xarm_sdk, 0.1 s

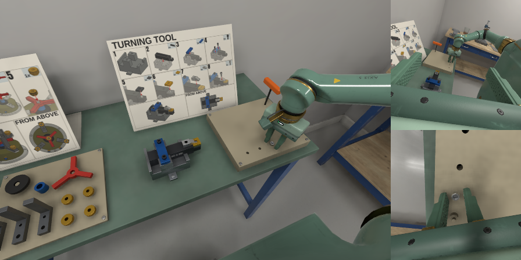R 363 -386 12, 0 0 -100, 93 36 0, 26. L 393 227 355, 5 -100 -7, -99 -5 12, 110. Base. Head -21 50. Camera 129 -28 484, 60 -23 -76, -36 -93 0
right.set_servo_cartesian([363.0, -386.2, 12.1, -179.8, -0.1, 110.8])
right.set_gripper_position(203)
left.set_servo_cartesian([393.4, 227.4, 354.7, 120.0, -82.1, -27.1])
left.set_gripper_position(850)
base.move(0.0, 0.0, 0.0)
head.move(-21.3, 49.8)

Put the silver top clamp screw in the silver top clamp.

right.set_servo_cartesian([363.3, -386.2, 11.7, -179.8, -0.2, 110.9])
right.set_gripper_position(51)
left.set_servo_cartesian([393.3, 227.4, 354.7, 119.9, -82.1, -27.0])
